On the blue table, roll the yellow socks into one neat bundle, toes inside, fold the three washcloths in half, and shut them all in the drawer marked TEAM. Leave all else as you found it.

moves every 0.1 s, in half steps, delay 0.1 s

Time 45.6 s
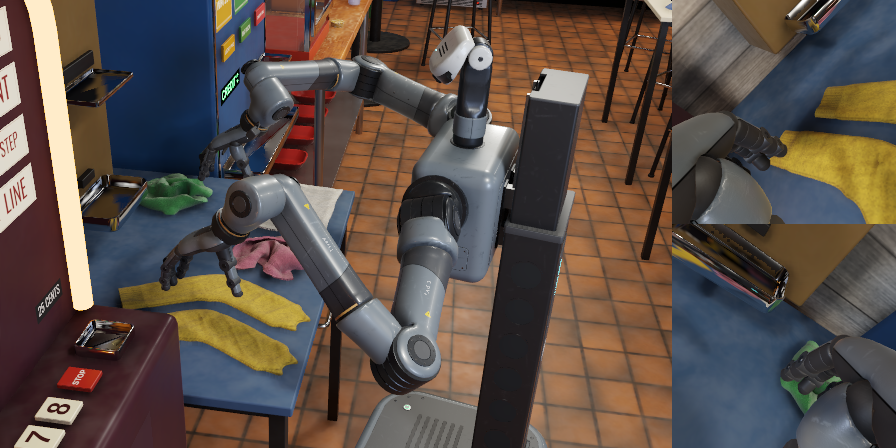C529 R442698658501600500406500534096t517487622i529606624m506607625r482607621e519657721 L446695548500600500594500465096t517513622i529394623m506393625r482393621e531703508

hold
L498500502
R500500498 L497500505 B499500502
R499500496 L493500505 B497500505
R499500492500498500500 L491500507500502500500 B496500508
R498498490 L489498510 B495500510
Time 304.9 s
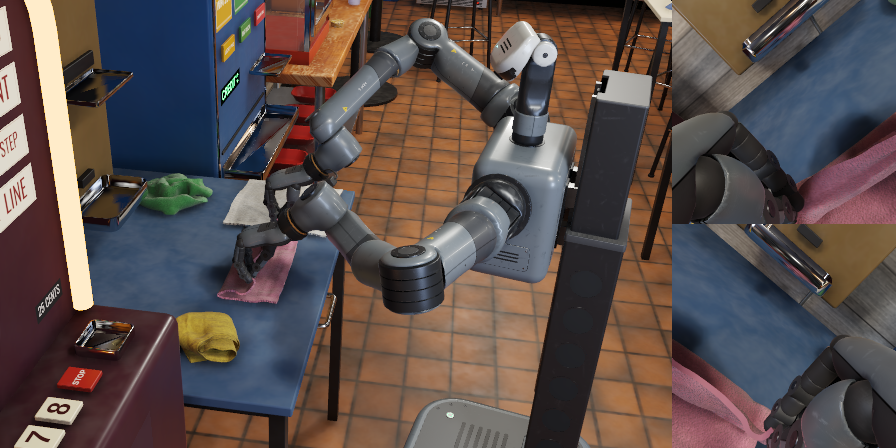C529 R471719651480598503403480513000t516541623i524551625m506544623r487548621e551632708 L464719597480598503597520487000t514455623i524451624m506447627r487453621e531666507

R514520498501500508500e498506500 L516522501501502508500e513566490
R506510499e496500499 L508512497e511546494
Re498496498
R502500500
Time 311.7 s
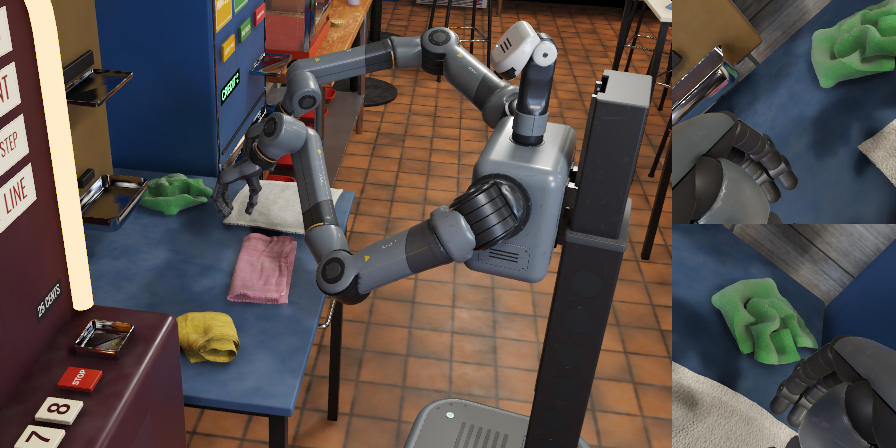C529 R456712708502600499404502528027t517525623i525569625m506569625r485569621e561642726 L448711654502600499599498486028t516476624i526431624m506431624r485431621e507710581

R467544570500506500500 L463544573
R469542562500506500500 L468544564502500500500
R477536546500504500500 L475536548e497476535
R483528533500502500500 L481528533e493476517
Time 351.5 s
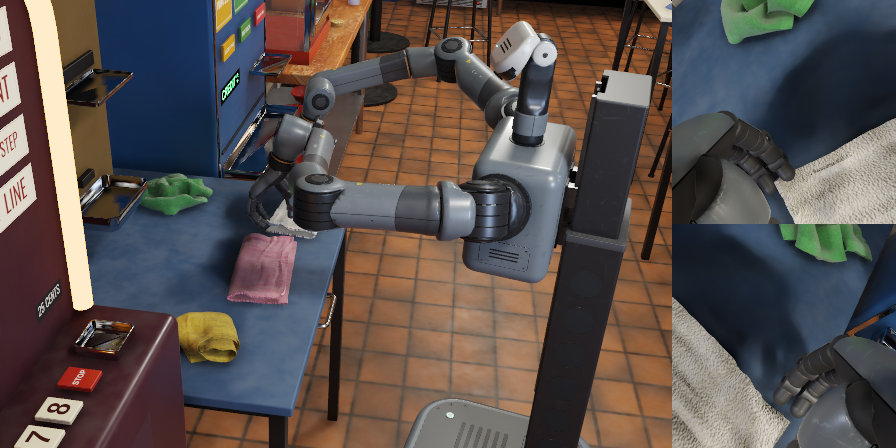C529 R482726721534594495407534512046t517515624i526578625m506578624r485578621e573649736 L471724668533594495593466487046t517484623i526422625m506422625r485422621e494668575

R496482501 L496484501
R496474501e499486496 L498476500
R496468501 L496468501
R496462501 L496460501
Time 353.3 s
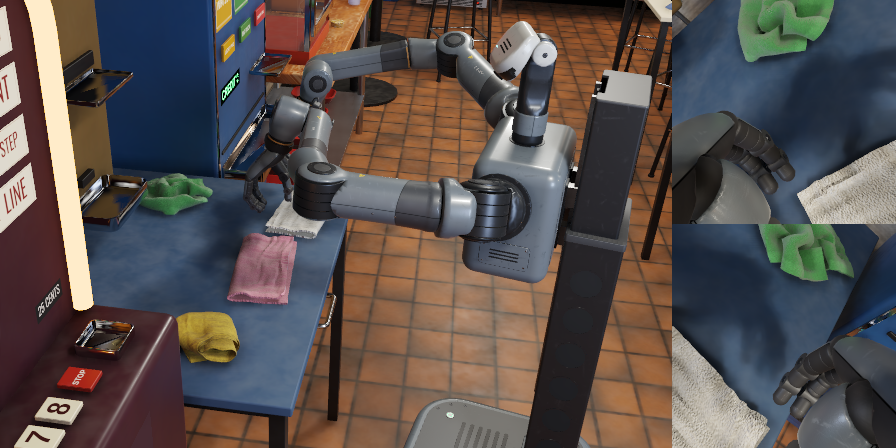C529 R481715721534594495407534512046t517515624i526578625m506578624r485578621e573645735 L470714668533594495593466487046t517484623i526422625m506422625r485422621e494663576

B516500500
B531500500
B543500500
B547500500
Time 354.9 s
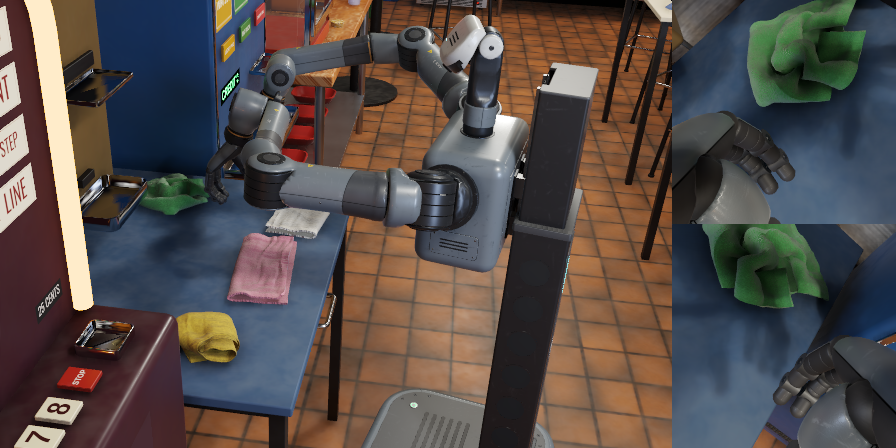C529 R458715729534594495407534512046t517516624i526578625m506578624r485578621e550645744 L447714677533594495593466487046t517484623i526422625m506422625r485421621e471663585

R491498497501500506500t500504500i500498500m500498500r500498500 L499498492500502502500
R485494494502500512500t500505500i500495500m500495500r500495500 L499494482501506504500
R476492490503500520500 L498490472501508506500
R468492489504500526500t500505499i500498500m500499500 L495488466501510508500
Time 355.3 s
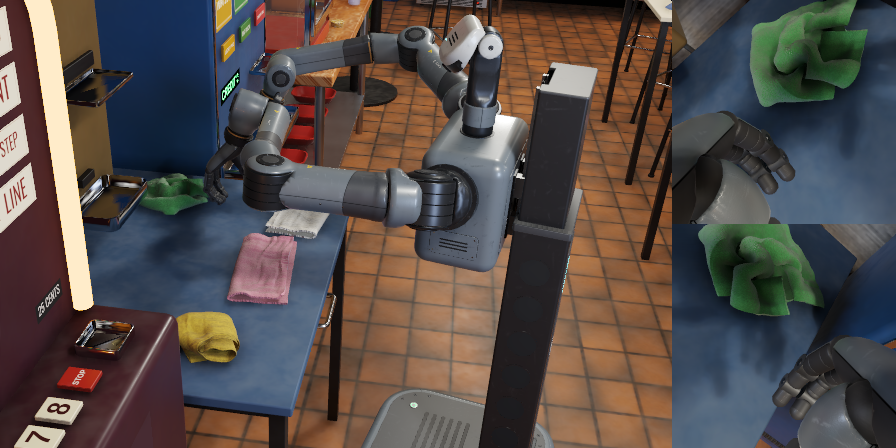C529 R455715729528596496405528513040t517519624i526575625m506575624r485575621e550645744 L446713675531595495594468484046t517484623i526422625m506422625r485421621e470662582

R462494488505500530500t500514497i500494499m500497499 L494486462504514510500
R457496487505500534500t500503499i500498500m500499500 L494484460504514512500
R457498487504500536500t500497500i500500501 L491482459502514512500
R459498486504500536500i500502501 L492482461502516512500
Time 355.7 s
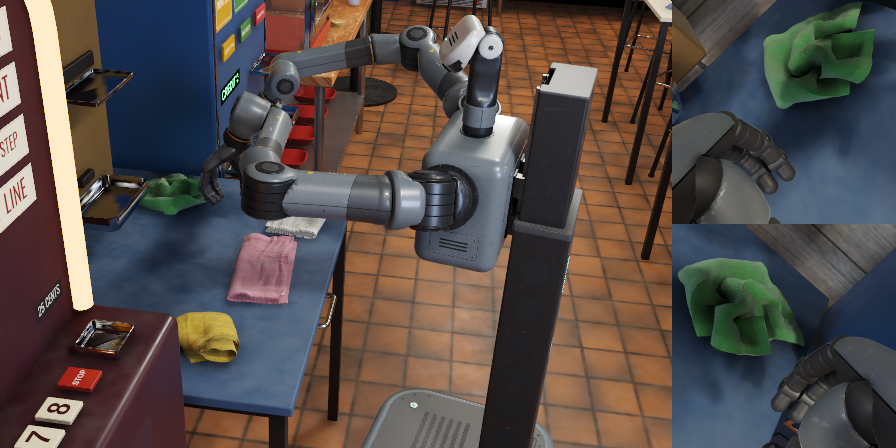C529 R446714726505600500401505513028t517527622i526571624m506573624r485573621e551645744 L444710666523597494594476475046t517484623i526422625m506422625r485421621e471661572

R462500488506500536500i500501500 L490482463504518512500
R461502486506500536500 L490482465504518512500
R461506486506502536500 L488482465504518510500
R462510488505500534500 L489482467506520509500
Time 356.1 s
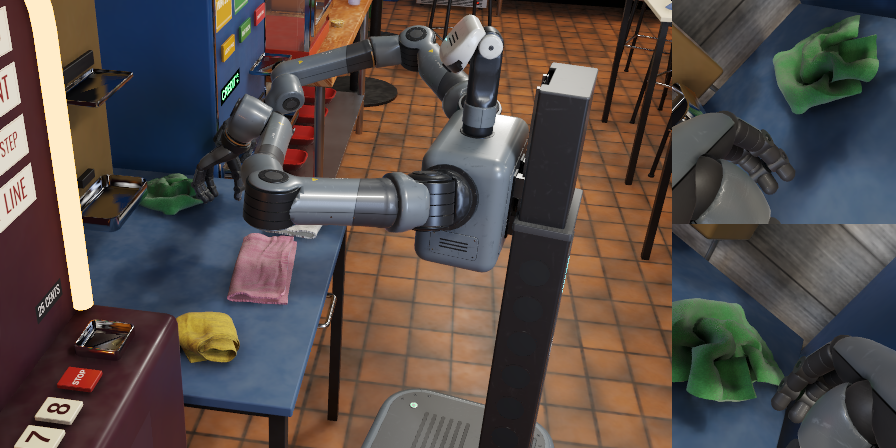C529 R435714723476597504404475513035t517521623i526573625m506573624r485573621e550645744 L441706657512599495591487460046t517484623i526422625m506422625r485421621e474660559

R464516488503500534500 L487482468506522511500
R466522489503500534500 L485482470506522511500
R466520489505500532500 L486482474506520509500
R468520493505500530500 L486484478503518508500
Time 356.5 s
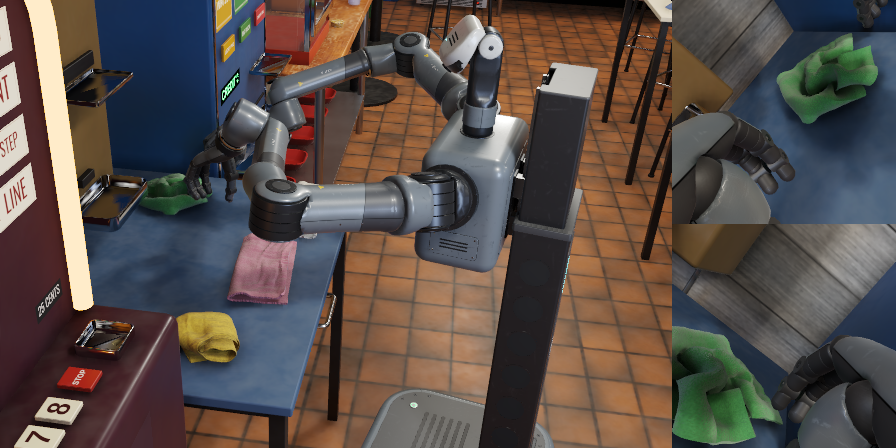C529 R426718720453588506412453511035t517521623i526573625m506573624r485573621e547652744 L438702651504600498584496446046t517484623i526422625m506422625r485421621e478659549

R477516496504502524500 L489488483503514506500
R485512496503502518500 L492490489503510506500
R492504499e501532504
R498502500501500504500e503518504 L500498498500502500500e503492495
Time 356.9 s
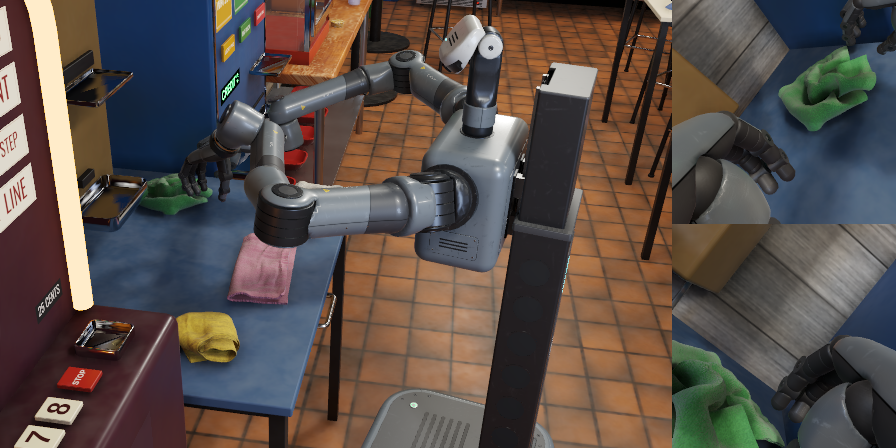C529 R422720719443582508419442511035t517521623i526573625m506573624r485573621e546661745 L436700649500600500579500439046t517484623i526422625m506422625r485421621e480659545

R500500502
hold
R500500500t500501500i500498500m500498500r500498500
R496500501499500494500t500505500i500497500m500499500
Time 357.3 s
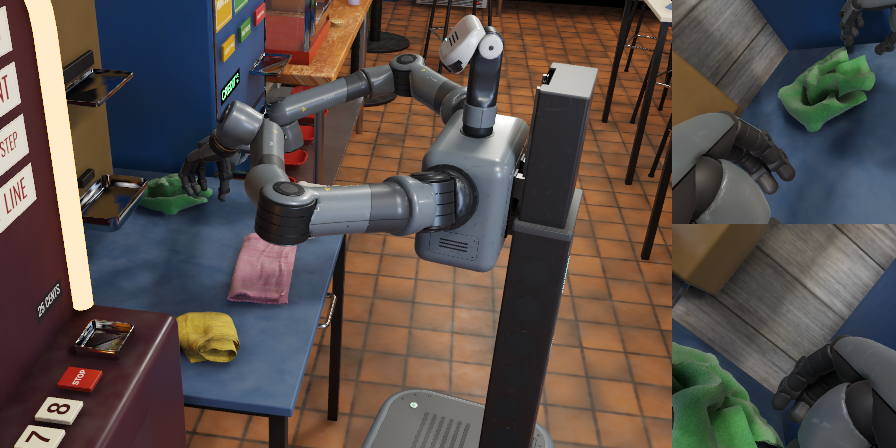C529 R422720719442581508420441511035t517521623i526572625m506573624r485573621e546663745 L436700649500600500579500439046t517484623i526422625m506422625r485421621e480658545

R494500501498502488500t500501500i500499500m500498500 L500500500
R490500502497502484500t500507499i500496499
R488502500497502478500t500499500i500501500
R486502502496504474500i500501500
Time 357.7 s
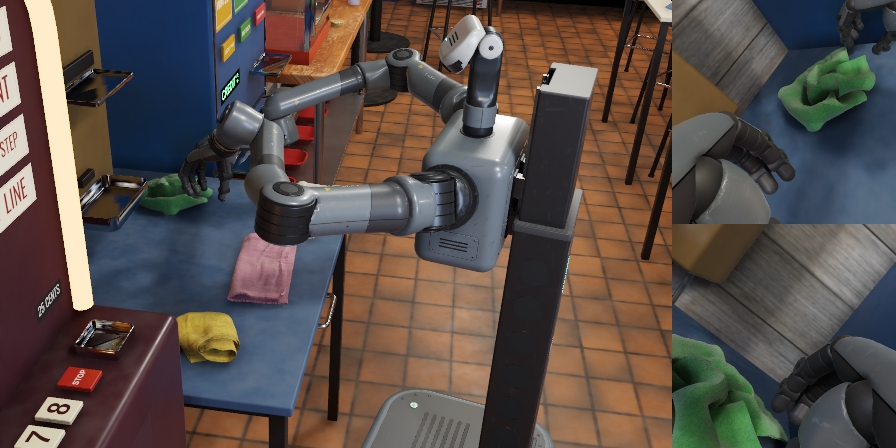C529 R421721720450586507415449513028t517525623i526569624m506571624r485571621e544659743 L436700649500600500579500439046t517484623i526422625m506422625r485421621e480658545

R484504503495504470500t500497501
R484504503495504470500
R486504502496504472500
R490508502496502474500
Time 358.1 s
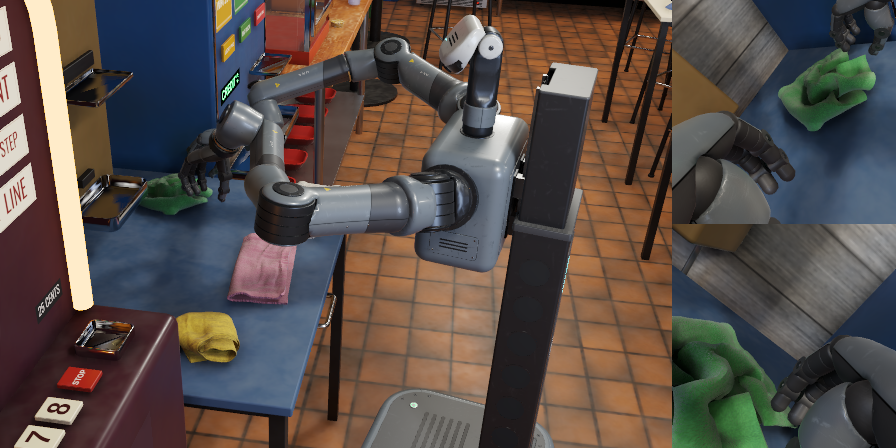C529 R418722720469595506407469517031t517523623i526571624m506571624r485571621e536651736 L436700649500600500579500439046t517484623i526422625m506422625r485421621e480658545

R492512501495502479500
R494518499496502485500
R494522499496502488500
R496524499498502490500
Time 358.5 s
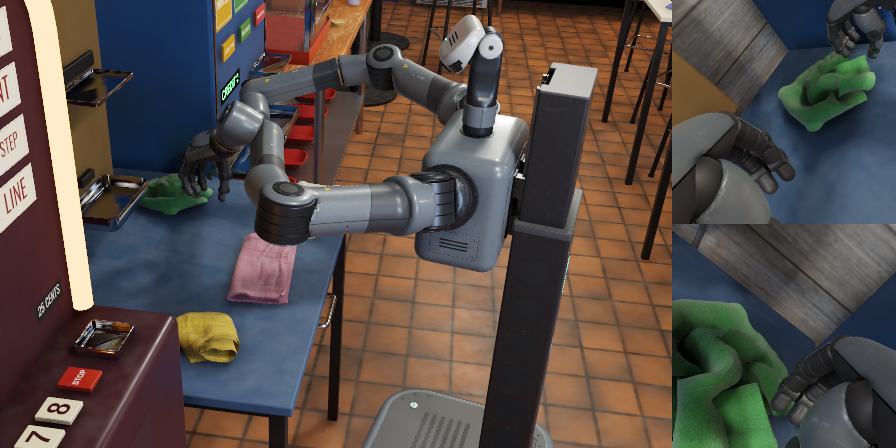C529 R417725721484599503403483519031t517523624i526571624m506571624r485571621e531655733 L436700649500600500579500439046t517484623i526422625m506422625r485421621e480658545

R498522500499502492500
R500520500499500494500
R498514502499500496500
R498506500
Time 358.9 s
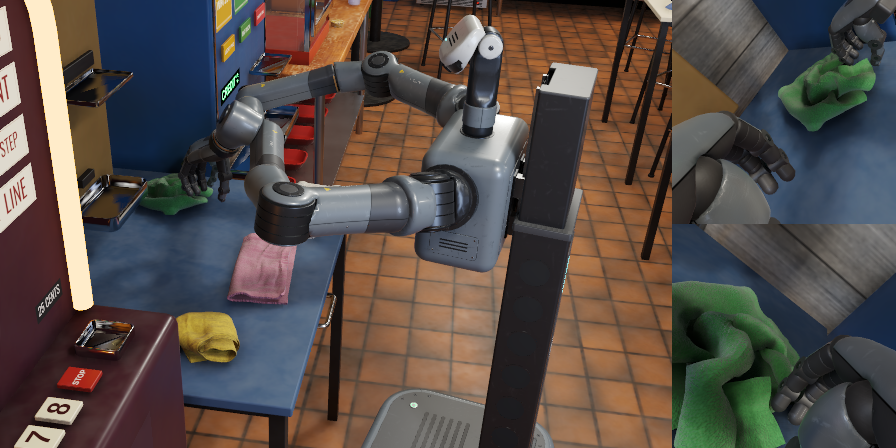C529 R416730721489599502403489520031t517523624i526571624m506571624r485571621e528658731 L436700649500600500579500439046t517484623i526422625m506422625r485421621e480658545

R500502498
hold
hold
hold
R500502500499500494500
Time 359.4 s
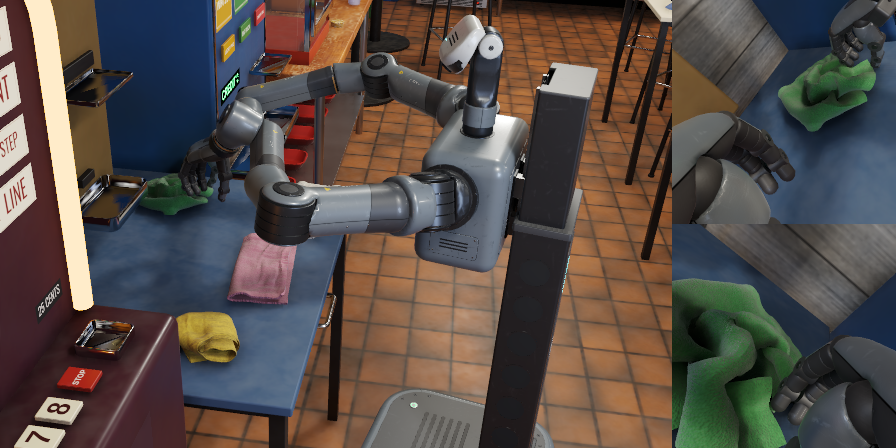C529 R416731720490599502403490520031t517523624i526571624m506571624r485571621e528659731 L436700649500600500579500439046t517484623i526422625m506422625r485421621e480658545

R498504498498500488500
R498506498496500488500
R500506498496500490500
hold
